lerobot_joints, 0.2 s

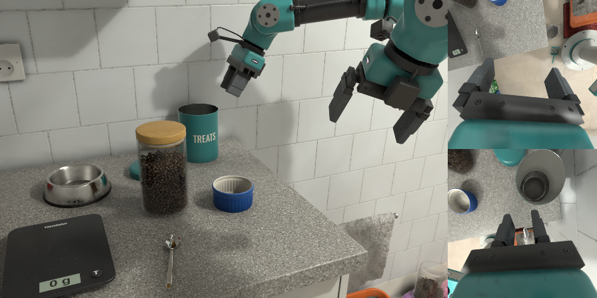R joints -3 45 55 -11 55 154, 837 -305 1108, 44 19 -88, 47 -88 5, 33. L joints -25 15 106 -15 44 125, 568 112 1177, 32 -29 -90, -95 -11 -30, 94. Camera 680 726 1374, 16 -91 -38, -99 -17 0
{"right_j1.pos": -2.9, "right_j2.pos": 44.7, "right_j3.pos": 55.1, "right_j4.pos": -10.6, "right_j5.pos": 54.9, "right_j6.pos": 153.7, "right_grip.pos": 35, "left_j1.pos": -25.5, "left_j2.pos": 14.8, "left_j3.pos": 106.0, "left_j4.pos": -14.6, "left_j5.pos": 43.7, "left_j6.pos": 125.3, "left_grip.pos": 100}

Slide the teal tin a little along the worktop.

{"right_j1.pos": -3.5, "right_j2.pos": 51.2, "right_j3.pos": 46.1, "right_j4.pos": -10.5, "right_j5.pos": 56.2, "right_j6.pos": 158.1, "right_grip.pos": 35, "left_j1.pos": -25.5, "left_j2.pos": 14.9, "left_j3.pos": 106.0, "left_j4.pos": -14.5, "left_j5.pos": 43.8, "left_j6.pos": 125.1, "left_grip.pos": 100}
